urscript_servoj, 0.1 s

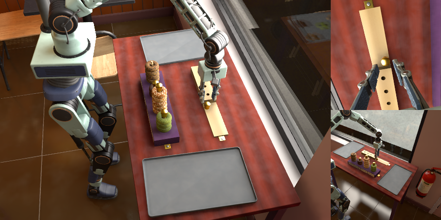R joints -7 58 -39 83 40 55 34, 580 -164 74, -1 0 -100, -97 -24 1, 40. Torso joints 436. Base. Camera 383 -1104 1113, 1 64 -76, 100 -3 -1
servoj([-0.1287, 1.0101, -0.6727, 1.4421, 0.7018, 0.9543, 0.5915])
rq_move(180)
set_torso([0.436])
set_base([0.000, 0.000, 0.0000])

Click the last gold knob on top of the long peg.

servoj([-0.1291, 1.0060, -0.6716, 1.4503, 0.7050, 0.9437, 0.5864])
set_base([0.000, 0.000, -0.0001])
